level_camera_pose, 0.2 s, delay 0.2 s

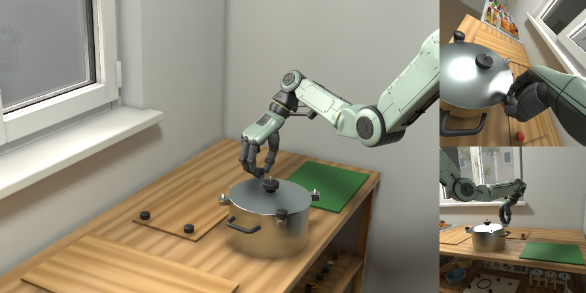R 135 724 1640, 0 100 0, -86 0 -50, 22, tips 19 36 149, 30 78 150, 8 77 150, -13 49 75. Base. Camera 1662, 1 37 93, 100 -2 0
R534681660500600500414500450022t500500500i500500500m500500500r500500500 B500500500

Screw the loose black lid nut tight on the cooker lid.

R533681660500600500400500509007t501508498i499496499m500497499r500501496
